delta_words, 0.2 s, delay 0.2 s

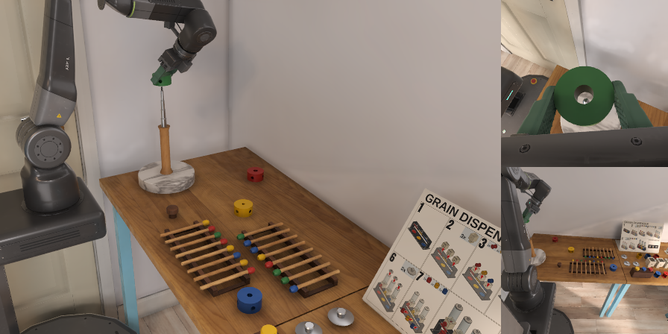R -264 436 1513, -58 74 33, 49 0 87, 57. Camera 800, 1 44 90, 100 -2 0

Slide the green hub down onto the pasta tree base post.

R left 1 down 26 cw 1 close 11
